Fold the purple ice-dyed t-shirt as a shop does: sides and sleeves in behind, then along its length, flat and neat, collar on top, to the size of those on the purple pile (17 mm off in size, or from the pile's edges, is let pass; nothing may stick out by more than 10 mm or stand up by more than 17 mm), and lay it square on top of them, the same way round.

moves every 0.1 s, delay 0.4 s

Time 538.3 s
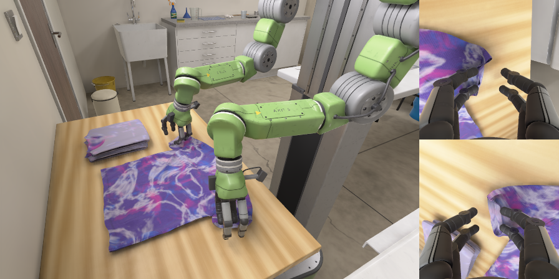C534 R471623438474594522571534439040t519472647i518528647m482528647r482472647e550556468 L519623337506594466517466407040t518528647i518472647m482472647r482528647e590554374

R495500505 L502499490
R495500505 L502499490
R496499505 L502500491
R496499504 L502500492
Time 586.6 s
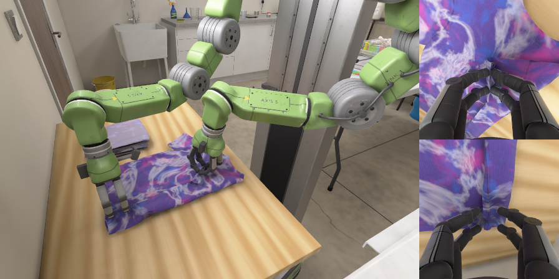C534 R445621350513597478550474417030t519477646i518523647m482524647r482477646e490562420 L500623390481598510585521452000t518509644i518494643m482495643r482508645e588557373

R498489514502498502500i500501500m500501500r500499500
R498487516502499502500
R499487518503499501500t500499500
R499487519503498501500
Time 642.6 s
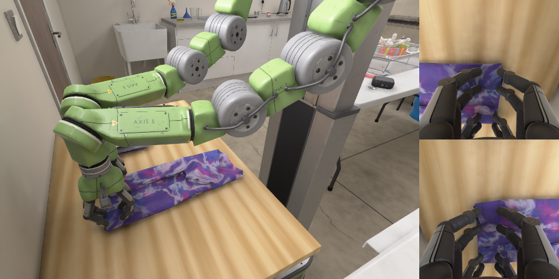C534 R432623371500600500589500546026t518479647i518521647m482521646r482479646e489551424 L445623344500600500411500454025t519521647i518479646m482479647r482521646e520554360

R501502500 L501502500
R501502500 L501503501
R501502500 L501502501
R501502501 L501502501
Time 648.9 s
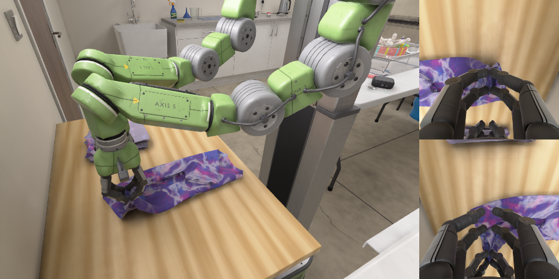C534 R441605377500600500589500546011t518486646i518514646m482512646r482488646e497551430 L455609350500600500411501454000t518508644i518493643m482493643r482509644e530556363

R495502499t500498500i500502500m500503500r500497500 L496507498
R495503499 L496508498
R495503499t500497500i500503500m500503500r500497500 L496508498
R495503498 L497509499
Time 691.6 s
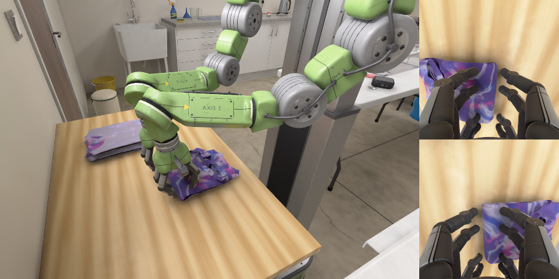C534 R470620393513599507586486549037t518473647i518527647m482527647r482473646e515561445 L485620367513599507414515451037t518527647i518473647m482473647r482527647e554554369

R499506500 L499506500
R500505500 L500505500
R500503500 L500503500
hold
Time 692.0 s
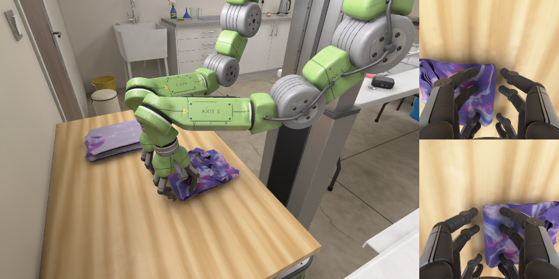C534 R469624393513599507586485549038t518473647i518527647m482527647r482473646e514562445 L484623367513599507414515451037t518527647i518473647m482473647r482527647e553554369

R501501501501500500500t500502500i500498500m500497500r500502500 L501500501501500500500t500498499i500503499m500503499r500498499
R502501502501500499500t500508498i500488497m500487497r500512497 L502500501501500499500t500492498i500511497m500512497r500489497
R503501502501500498500t500505500i500496500m500495500r500505500 L503500501501500498500t500496500i500505500m500505500r500496500
R503501502501500498500t500505499i500493498m500492498r500508498 L503500502501500498500t500500501i500500501m500500501r500500501
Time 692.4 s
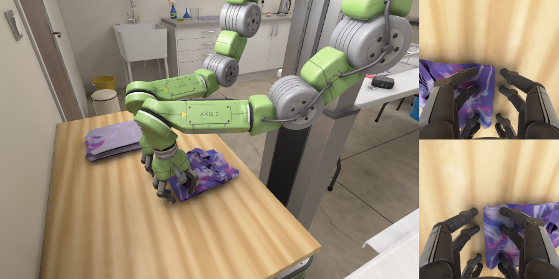C534 R469626393513599507586485549037t518473647i518526646m482527647r482473646e514562445 L484625367513599507414515451038t518527647i518473647m482472647r482527647e552555369

R502501502501500498500t500511497i500485495m500484495r500515495 L503500502501500498500t500494498i500509498m500509498r500491498
R503501502501500498500t500502501i500499501m500498501r500501501 L503500502501500498500t500481493i500525490m500525490r500474490
R503500502502500498500t500508498i500490497m500489497r500511497 L503500502502500497500t500472487i500538480m500538480r500462480
R504500502502500497500t500516493i500478490m500478490r500522490 L503500501502499496500t500477489r500469483
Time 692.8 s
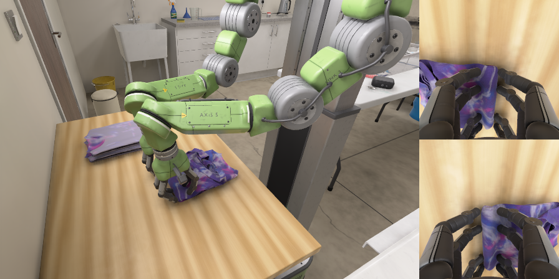C534 R470626393515599508586483549026t518479646i518520645m482521646r482480645e513562444 L484625367514599508414517451026t518521646i518479645m482479645r482521645e552555369

R504501502503500496500t500526487i500466481m500466481r500535480 L503500501502500496500t500481491i500526485m500528484r500472484
R503501502503500495500 L503500501503500495500r500472485
R503500502503500494500i500473485r500530483 L503500502503500495500i500527485m500528484
R503501502503500494500t500520489 L502500501503500495500t500481490i500528484m500529484r500471484
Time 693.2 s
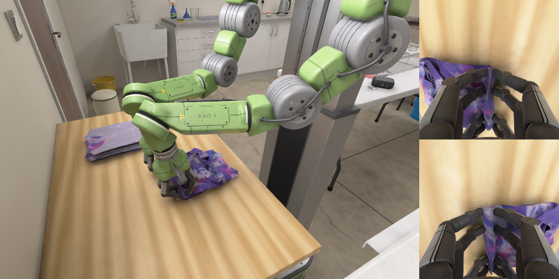C534 R470626394518598510585480549015t518483646i518515644m482515645r482485645e513561443 L485626368518598510415520452003t518511642i518492641m482490642r482510642e550554369

R504500502503499495500m500470483 L503500502502500495500
R504500502502499496500t500521489i500472483r500530482 L503499502502500496500i500529483m500530482
R504500502 L504500502t500480490r500470483
R503500502501500499500 L503500501
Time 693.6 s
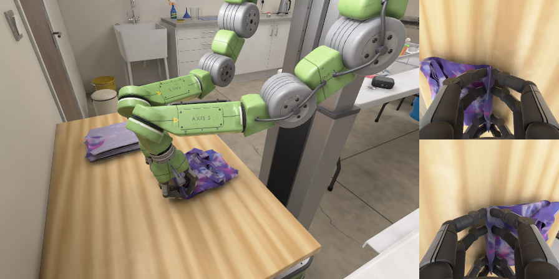C534 R471626394524596514583472548002t518490643i518508642m482510642r482491643e510560441 L486625368524596514417528452002t518509643i518491642m482490643r482509642e547553368

R503500502i500471483r500531482 L503500501500500499500
Rm500469482 Lt500479488i500530481m500531481r500470482
hold
Rt500522488i500471482r500531481
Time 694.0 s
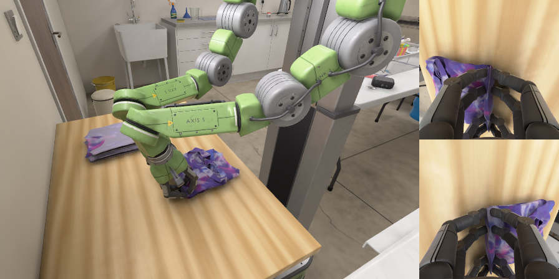C534 R472626395529594516581466547002t518490644i518508643m482510643r482491643e508559439 L487625369529594517418534453002t518510643i518492643m482490643r482509643e544552368

hold
hold
R503497501499500501500 L502496501499500502500
R504494502499500503500 L503493502499500503500
R504492503499500504500 L504491503498500503500
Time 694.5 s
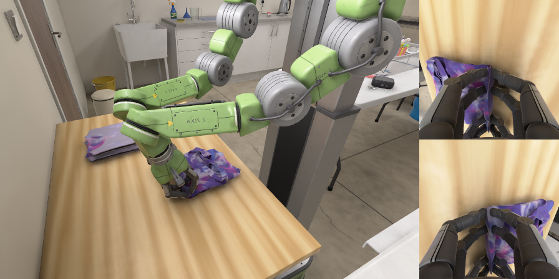C534 R473626395530594517581466547002t518490644i518508643m482510644r482491644e508559439 L488625369530594517419535453002t518509644i518491643m482490644r482509643e544552368

R504490502498500504500 L504490502498500503500
R504489502498500503500 L504490502498500504500
R504489502498500504500 L504490502498500504500
R504489502497500504500 L504488502498500504500
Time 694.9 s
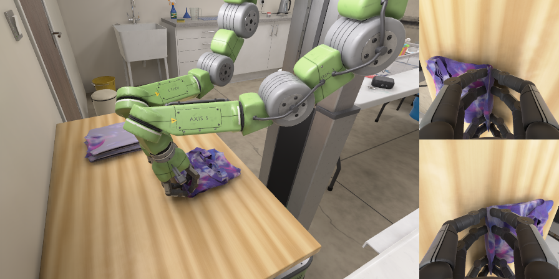C534 R473624396527595516582468547002t518490644i518508643m482510644r482491644e510559441 L488624370528595516418532453002t518509644i518491643m482490644r482509643e546552368

R504488503497500505500 L504488502497500505500
R504487503497500505500r500532480 L504487503497500505500i500530482
R505486502498500505500m500469481 L505486503497500505500m500531481
R505486502498500505500 L505486503497500505500
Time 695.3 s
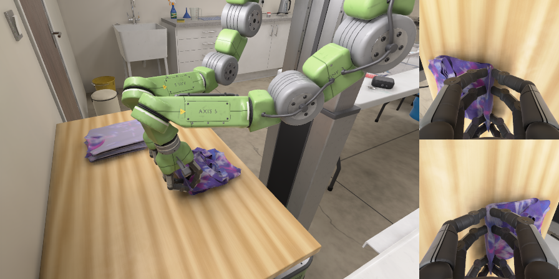C534 R475620396522597513584475548002t518490644i518508643m482510643r482491644e513560444 L489620370522597513416526452002t518509644i518491643m482490644r482509643e551552369

R504485502497500505500 L504485502497500505500
R504485503497500505500 L504485502497500505500r500469481
R504484502497500506500i500471482 L504484502497500506500
R504485502497500506500 L504484503497500506500
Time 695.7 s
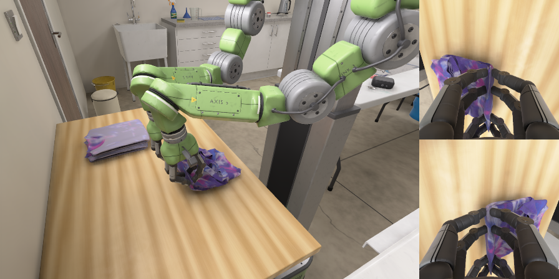C534 R476615397515599509585483549002t518490644i518508643m482510643r482491644e518560448 L491614371515598508415517451002t518509644i518491643m482490643r482510643e558552370

R504484502496500506500 L504484502497500506500
R504484502496500506500 L504484502497500506500t500479488
R503483502497499506500 L503483502496500507500
R503483502497499506500i500471482 L503483502496500507500
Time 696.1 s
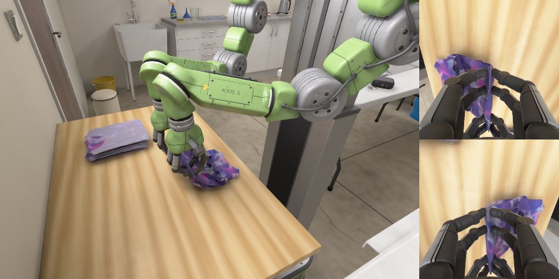C534 R477608398507600504587492549002t518490644i518508643m482509643r482491644e522560452 L492608372507600504413508450002t518509644i518492643m482491643r482510644e564551370

R503483502496500506500 L503484501496500506500i500530482
R502483501496500507500 L502483501496500506500
R502483501497500507500 L502483501496500506500
R502483501497500507500 L502483501497500507500t500478488
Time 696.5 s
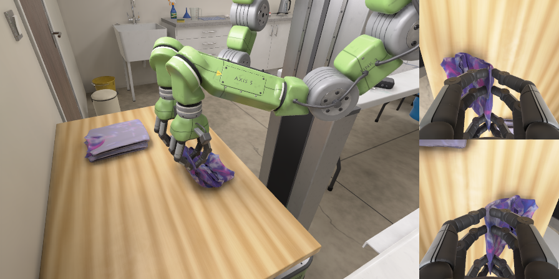C534 R478602398498600499586502550002t518490644i518507643m482509643r482490644e525560456 L493601372498600499413497450002t518509644i518492643m482491643r482510644e570550371

R501483500496500506500 L502484501497500507500
R501483500496500506500t500523487 L501484500496500506500r500468480
R500484500497500506500 L500484500496500506500m500531481
R500484500497500507500 L500484500496500506500
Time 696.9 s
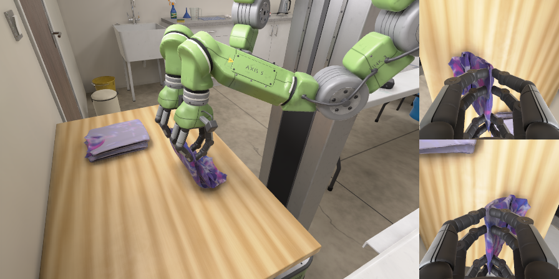C534 R478595399488599494586513550002t518489644i518507643m482509643r482490644e528560460 L493594372489599493414487451002t518510644i518492643m482491643r482510644e574549370

R499484500496500507500 L500484500496500507500r500467480
R499484500496500506500 L499485500496500507500
R499485499497500506500m500470482 L499485499497500506500
R499486499497500506500 L498486499497500506500
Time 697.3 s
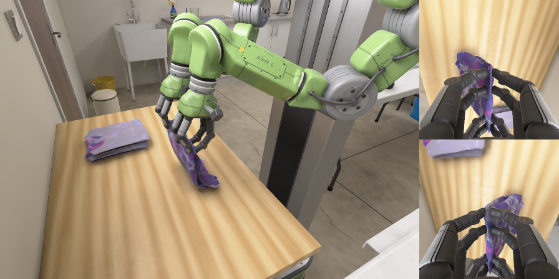C534 R478588398480597488584523549002t518489644i518507643m482508643r482490645e530559463 L493587372480597488416476452002t518510644i518492643m482491643r482511644e578549370

R498486499496500506500 L498486499497500506500t500477487
R497486499496500506500 L498487499496500506500
R498487498497500506500r500534478 L497487499497500506500i500530482r500466479
R497488498497500506500 L497487499497500506500
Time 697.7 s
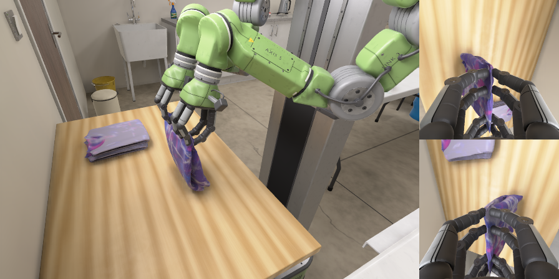C534 R477581398471594483582533547002t518489645i518507643m482508643r482490645e531559465 L492581372471594483418466453002t518510644i518492643m482492643r482511645e581549369

R497488499497500506500 L497488498497500505500
R497488499497500505500e501499502 L497489498497499505500e499504499
R497489498498500505500e500502500 L497490498497499505500e499503500
R496490498498500505500 L497490498497500505500
